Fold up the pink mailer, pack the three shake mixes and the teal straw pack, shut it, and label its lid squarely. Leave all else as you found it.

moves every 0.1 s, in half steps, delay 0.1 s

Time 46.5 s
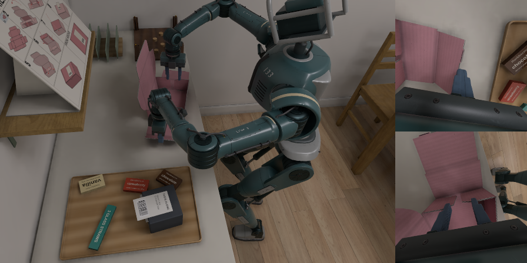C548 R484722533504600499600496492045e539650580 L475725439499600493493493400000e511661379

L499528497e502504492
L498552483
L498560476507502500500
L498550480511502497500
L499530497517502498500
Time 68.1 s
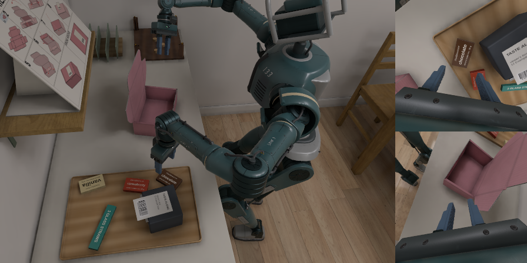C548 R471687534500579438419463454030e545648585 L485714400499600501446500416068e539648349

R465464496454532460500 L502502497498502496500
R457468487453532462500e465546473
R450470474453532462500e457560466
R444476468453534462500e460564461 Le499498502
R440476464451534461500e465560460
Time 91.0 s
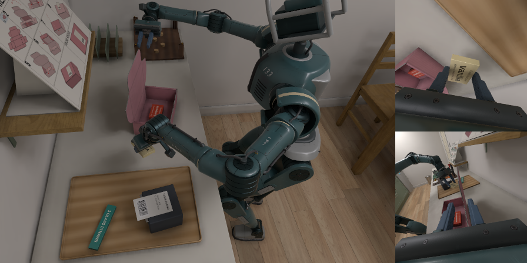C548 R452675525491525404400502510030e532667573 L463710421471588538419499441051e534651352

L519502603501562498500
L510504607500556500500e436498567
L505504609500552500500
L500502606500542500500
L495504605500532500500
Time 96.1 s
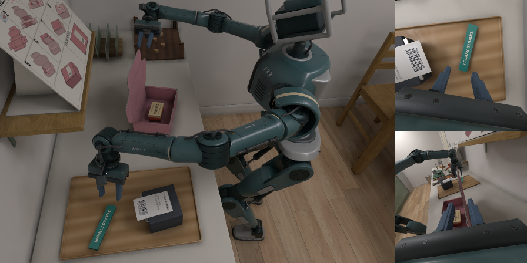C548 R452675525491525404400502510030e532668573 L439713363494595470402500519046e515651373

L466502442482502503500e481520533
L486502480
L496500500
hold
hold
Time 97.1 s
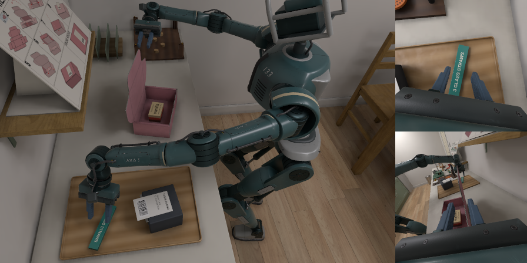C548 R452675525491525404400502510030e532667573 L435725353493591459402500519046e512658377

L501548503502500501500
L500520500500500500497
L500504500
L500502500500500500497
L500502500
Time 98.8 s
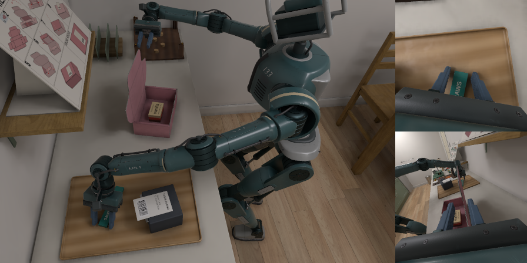C548 R452675525491525404400502510030e532667573 L435734354493591460402500518047e511665379

L506460533
L508438551e507446488
L508432558
L511434557
L511436557
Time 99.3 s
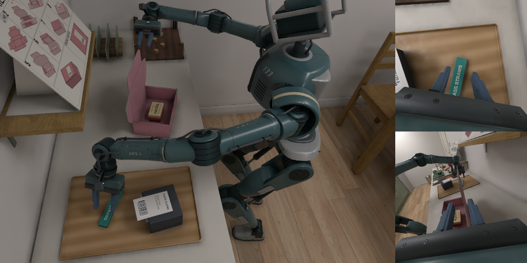C548 R452675525491525404400502510030e532667573 L437722364493591460402500518047e512656376

L507450543
L503476523500500500500
L501496505
hold
hold
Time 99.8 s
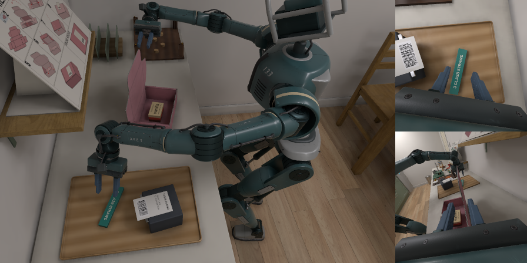C548 R452675525491525404400502510030e532667573 L438714371493591460402500518047e513650376

L502544501
L502586504e491538508
L502602504e489540515
L501580503502500501497e491536511
L502548501
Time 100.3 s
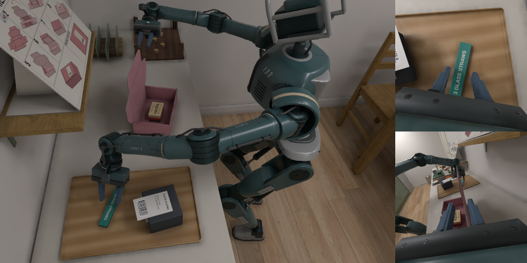C548 R452675525491525404400502510030e532667573 L439731372493591460402500518044e511658378

L500522500500500500497
hold
L500504500500502500497
hold
L500502500500500500497
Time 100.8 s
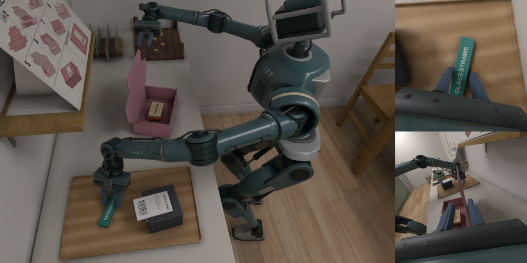C548 R452675525491525404400502510030e532667573 L439734372492591460402500519038e511659379

hold
L502500501500500500497
L501498498
L501498498500500500497
hold
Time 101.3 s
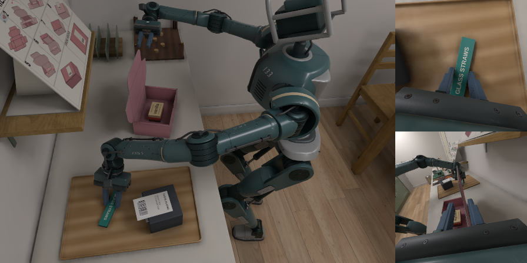C548 R452675525491525404400502510030e532667573 L439734372493591460402500519030e511659378

L499500502500500500497
hold
L500492500
L500454500
L500412500
L502390504
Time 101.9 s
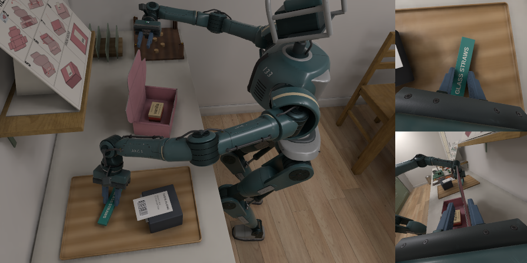C548 R452675525491525404400503510030e532667573 L439728372493591460402500519029e512658378

L508396514500498500500e511444493
L527432545e513450494
L546472577500496500500
L558496593
L558500595500496500500
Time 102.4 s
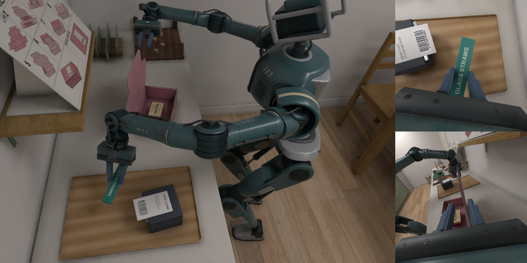C548 R452675525491525404400502510030e532667573 L446710383493591460401500517029e515645375

L559500598500496500500e496482516
L559500598500494500500e491484525
L559500598e488486530
L555500598503496499500e485492535
L547500603503496499500e479494548
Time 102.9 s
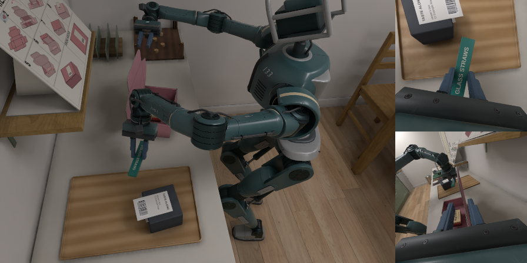C548 R452675525491525404400502510030e532667573 L462710411494591459401500513029e513641381

L540500608501496498500e476496562
L527502610501496498500e473500575
L517502611e476502583
L510502612e478506591
L505502613500498500500e482514596
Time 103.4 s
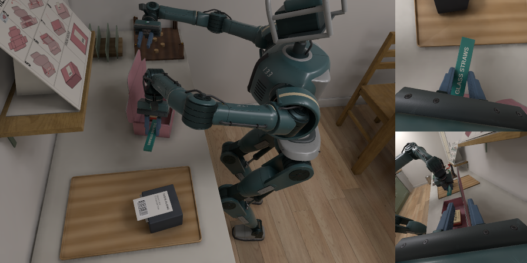C548 R452675525491525404400502510030e532667573 L468710437496591459401500511029e508640396

L500504613e488516601
L497506611502498501500e494520603
L493506613502498501500e503524608
L490508610e511530614
L488508606
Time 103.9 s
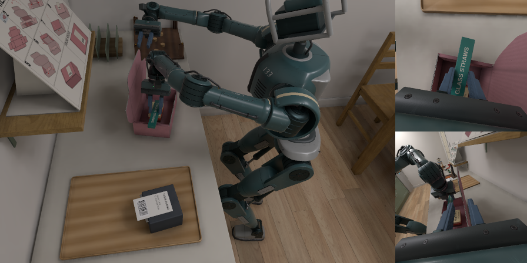C548 R452675525491525404400502510030e532667573 L468711466497591459400500509029e505645423

L485508599
L489504567
L496502528
hold
hold
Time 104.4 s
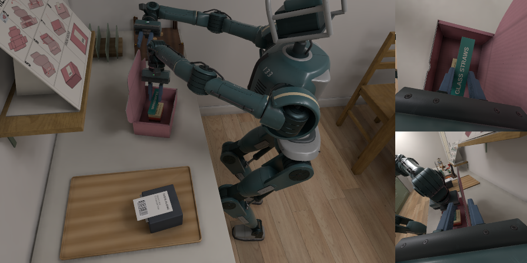C548 R452675525491525404400502510030e532667573 L465713484497591459400500509029e511653447

hold
hold
L500534504
L501566510
L501566510
L500540504500500500513
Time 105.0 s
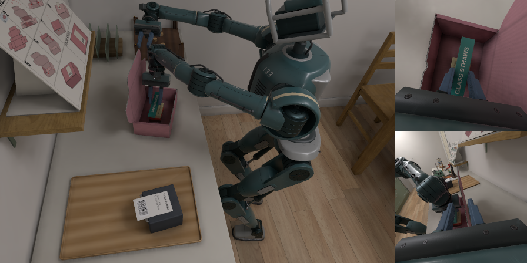C548 R452675525491525404400502510030e532667573 L465721485497591459400500509029e512660449

L499518502
L500506500
hold
hold
hold
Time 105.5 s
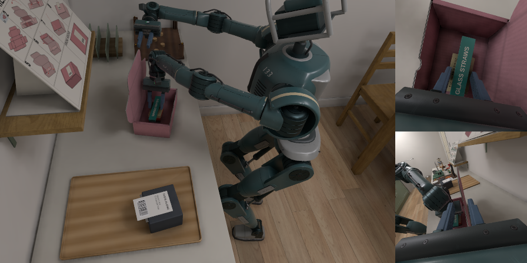C548 R452675525491525404400502510030e532667573 L465725485497591459400500509042e513661450

L500454496
L499416486500498500497e490440478
L501416454
L505446418500500500497
L507468396503500499500
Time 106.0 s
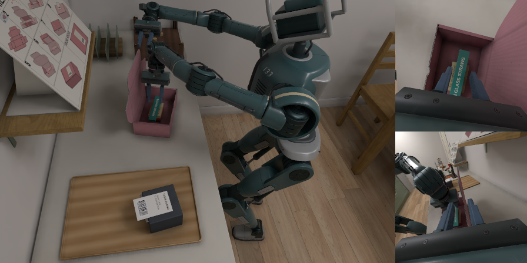C548 R452675525491525404400502510030e532667573 L466710476496591460400500509037e508649437

L508476394507498500497e481456372
L503474403522496499500e493462363
L494470414538492498497e506474349
L487470430549490498500e515494352
L485470445554490498497e523506366
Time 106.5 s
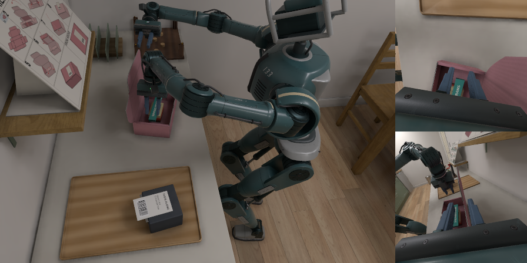C548 R452675525491525404400502510030e532667573 L466703454497598478400498505031e506641407

L485470457556492499500e529518381
L483472461556490499500e534526393
L482472462557490498500e540530401
L484472463557490498500
L483472465554490498500
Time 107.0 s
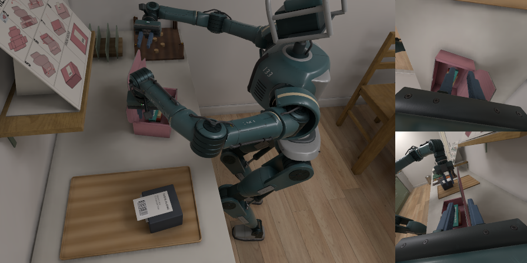C548 R452675525491525404400502510030e532667573 L462695443497596529400499495028e514645376

L479472465553492500500
L466470471550492501500
L448468482542492499500
L426466504526494499500
L415468523e448490571
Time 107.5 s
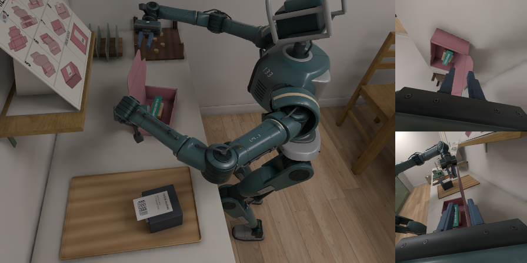C548 R452675524491525404400502510030e532667573 L450686436493574567401502487028e519656366

L441480522e462484559
hold
L498502499
L500500500500500500500
hold
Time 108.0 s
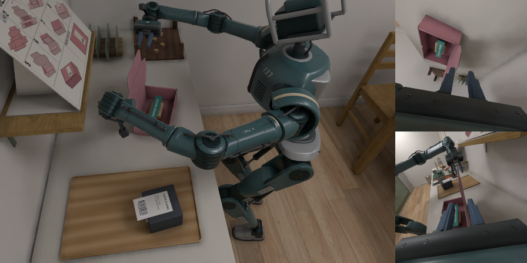C548 R452675524491525404400502510030e532668573 L443684439493574567401503487028e514654373

hold
R496500468500498500500 L505524524500508500500
R490500437501496498500e480514470 L510550547500516500500
R489502427e481520469 L509562556501518498500
R493500440 L507554548501516498500
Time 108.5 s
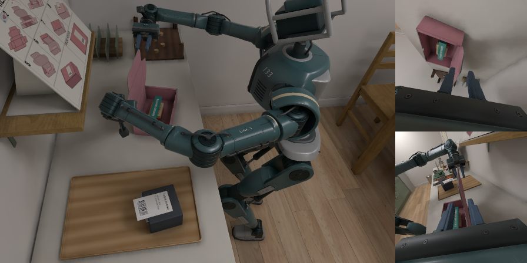C548 R451675514493526404400503508030e529670569 L444692446500573568400503496028e511658378

R499498465 L505530528500510500500
L503510511
R500500500 L500500500
R499500502500500500496 L500500500500500500496
hold
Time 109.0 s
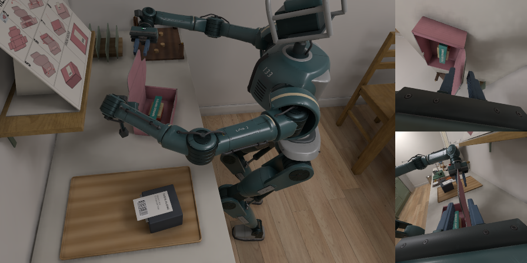C548 R450675510493526404400503508027e529671568 L444696450502573568400503500024e510660381

R500500500500500500496 L500500500500500500496
R500500500500500500496
R500500500500500500496 L500500500500500500496
R500500500500500500496
R500500500500500500496 L500500500500500500496
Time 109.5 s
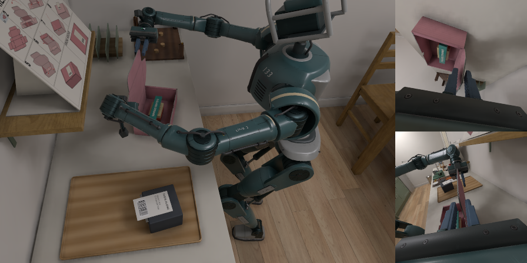C548 R450675510493526404400503508018e528671568 L444696450503573568400503501016e510660381

R500500500500500500496
R500500500500500500496 L500500500500500500497
R500500500500500500496
R500500500500500500497 L500500500500500500497
hold
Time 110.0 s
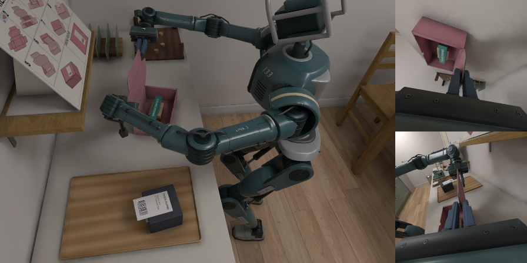C548 R450675510493526404400503508007e528671568 L444696450503573568400503501004e510660381

R500500500500500500497
hold
L500500500500500500497
hold
hold
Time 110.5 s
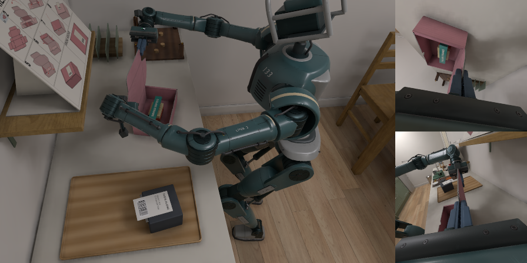C548 R450675510493526404400503508002e529671568 L444696450503573568400503501002e510660381

R510502499502500529500 L500500500500500500505
R520502498504500558500
R524506498506500570500
R523510499505500572500
R522512499505500572500
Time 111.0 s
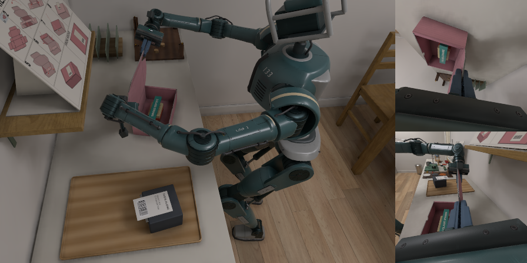C548 R454675510483524405407465508002e535676575 L444696450502573568400502501003e510660381

R521516500505498572500e541536528
R519518499508498571500e537540519
R516522500508500571500e534544513
R514524499507500573500
R511526501508498571500
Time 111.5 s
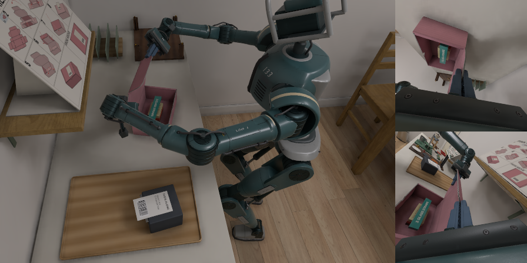C548 R459680509469512406453412505002e547689582 L444696450502573568400502501003e510660381

R506526501508498571500
R504528500508500571500
R502528501506500570500
R499528502506500570500
R495528501509500569500e498538464
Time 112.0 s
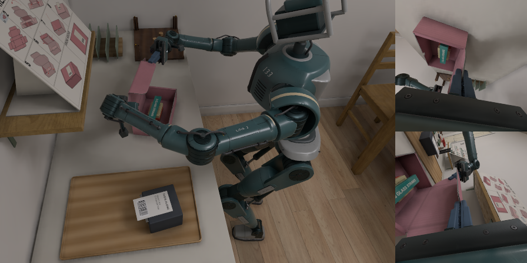C548 R461685509466497406509400500002e551701577 L444696450502573568400502501003e510660381

R493526500509500569500e491530463
R490524501507500564500e487524463
R491518500505500547500
R498502499501500498500
R507488500497500450500
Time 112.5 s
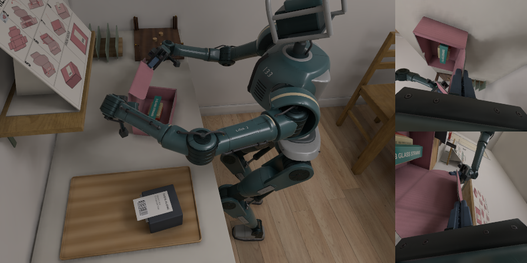C548 R459690509471484405557418496002e549709568 L444696450502573568400502501003e510660381

R510478499495500424500
R509474500494500418500
R504472500492500417500e497442546
R500474500493498420500
R497476501494498430500
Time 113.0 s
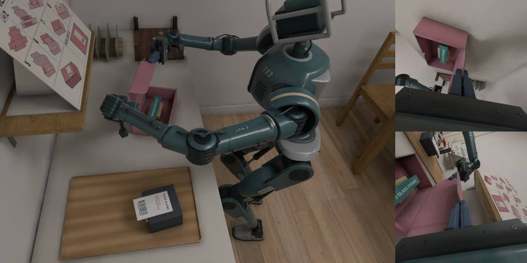C548 R460683509467504406486401501002e550697580 L444696450502573568400502501003e510660381

R496482502495500444524
R497490501496500468500
R499496502498500487500
hold
hold
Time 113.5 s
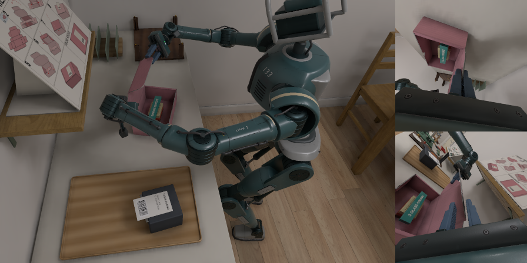C548 R460681509468511406459409503026e548691581 L444696450503573568400503501003e510660381

hold
R500498507
R502496540501498494500
R500496576502494492500
R498496572513482514503
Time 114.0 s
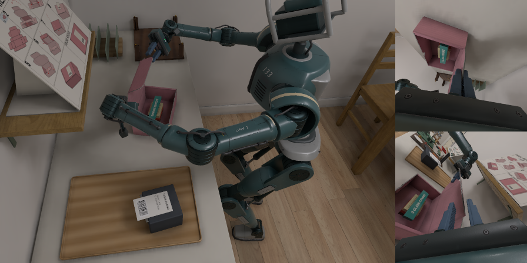C548 R460680515470512405457410502026e548690582 L444696450503573568400503501003e510660381

R494500547522468542500
R491502527526460559500e443464463
R491504520529460562500
R492504518530460565500
R492504518530460565500
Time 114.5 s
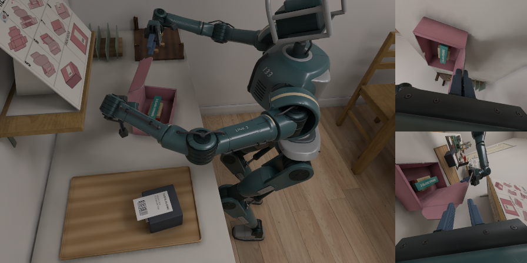C548 R458681526491524403500403476029e538683577 L444696450503573568400503501003e510660381

R491504520530460565500
R491506520528460564500
R490506517528460564500
R489504519530460565500
R491504520530460565500
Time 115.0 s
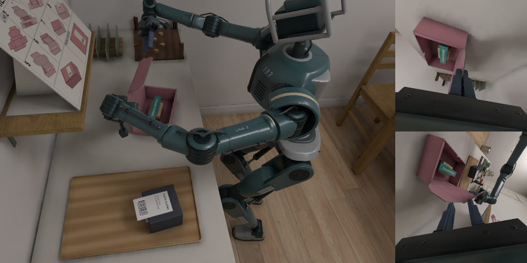C548 R456682531505547412563430467029e526668565 L444696450503573568400503501003e510660381

R491504520530460565500
R491508520530460565500
R491508516527462562500
R492514507522470550500e517506531
R493520496516478537500
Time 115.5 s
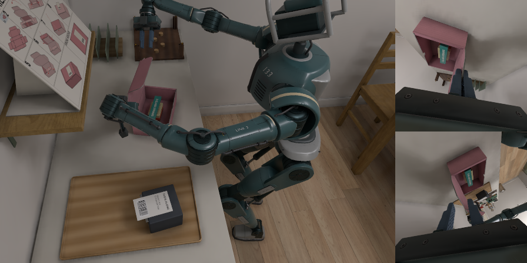C548 R453684536499570429598488487029e526662565 L444696450503573568400503501003e510660381

R495536476510488519500
R495550456
R497558445
R497554448498500499496
R498534467
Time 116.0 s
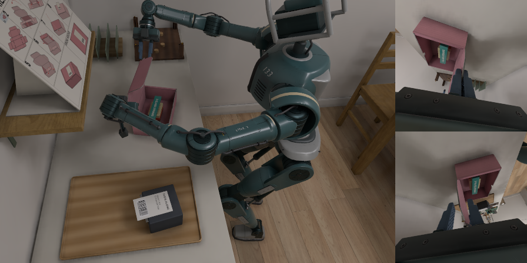C548 R452695527497573432600497492029e528669567 L444696450503573568400503501003e510660381

R500510488500500500496
R500500500
R499500502500500500496
R500500500
R500498500500500500496
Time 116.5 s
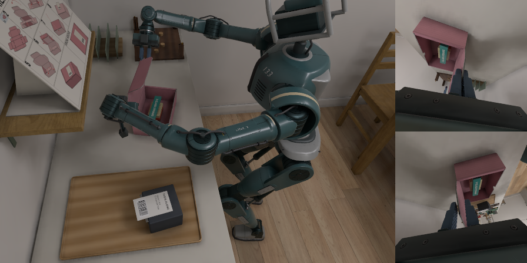C548 R452698524497573432600497492018e527672566 L444696450503573568400503501003e510660381

hold
R500500500500500500496
hold
R500500500500500500497
R500500500
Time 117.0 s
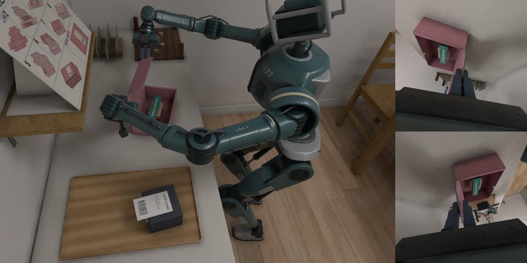C548 R452698524497573432600497492004e527672566 L444696450503573568400503501003e510660381

R500500500500500500497
hold
hold
hold
R507500500500524500500 L509500500500478500500
R515500497502546501505 L518498501497454501500
